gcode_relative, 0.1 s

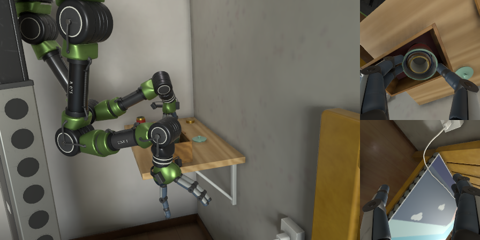R 202 -484 21, 22 -46 -86, 36 -79 50, 126, tips 0 -75 146, 12 74 147, -12 74 147. L 473 -89 102, 0 0 -100, 86 51 0, 64, tips 0 41 145, 12 -40 147, -12 -40 146. Base. Camera -308 -1093 515, 61 74 -27, 76 -65 -5

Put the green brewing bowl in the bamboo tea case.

T2 G91 G1 X0.8 Y-0.2 Z-6.1 A0.0 B0.0 C0.0 S49.6
